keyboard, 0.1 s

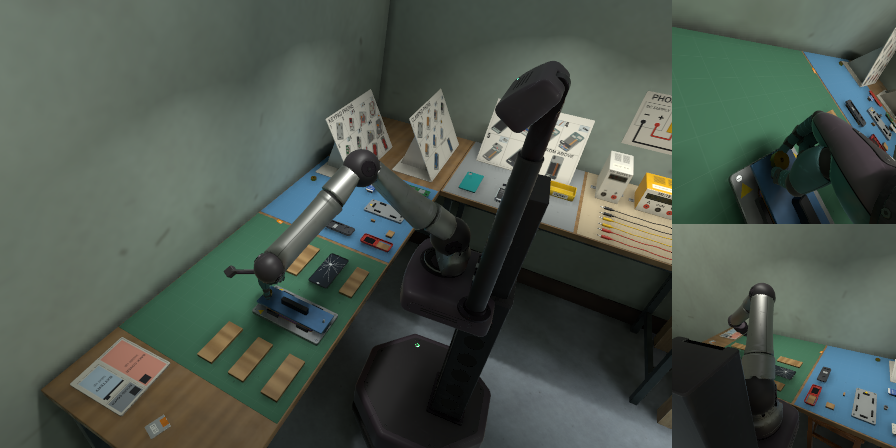R -157 965 889, -1 100 0, -10 0 100, 10, tips 14 29 124, 15 64 125, 7 45 63, -10 43 56, -22 42 51. Base. Camera 1012, 3 62 79, 100 -5 0

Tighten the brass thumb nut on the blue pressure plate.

> e11 x10
